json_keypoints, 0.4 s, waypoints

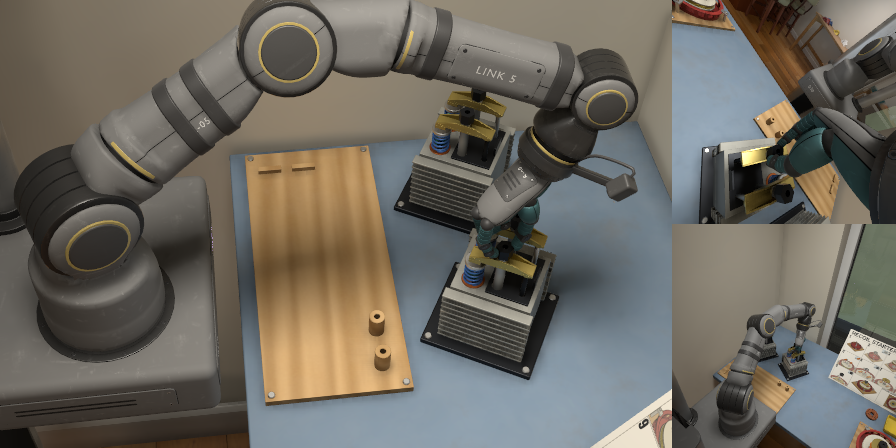R 502 3 166, 12 3 -99, -97 -21 -12, 7, tips 14 25 105, 13 52 105, 5 38 52. Base. Camera 230 -694 1071, 8 64 -77, 99 -12 0
{"arm": {"points": [488.2, -0.7, 285.1, 515.6, 5.5, 167.6, 489.1, -0.3, 164.3], "thumb": [13.6, 25.1, 104.5], "index": [13.1, 52.2, 105.0], "middle": [5.5, 37.9, 52.2]}, "base": [0.0, 0.0, 0.000]}

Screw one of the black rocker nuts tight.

{"arm": {"points": [491.1, -7.4, 284.7, 514.1, 12.9, 167.6, 489.6, -8.4, 163.6], "thumb": [13.6, 22.0, 104.6], "index": [13.1, 55.1, 105.0], "middle": [5.4, 38.0, 52.1]}}
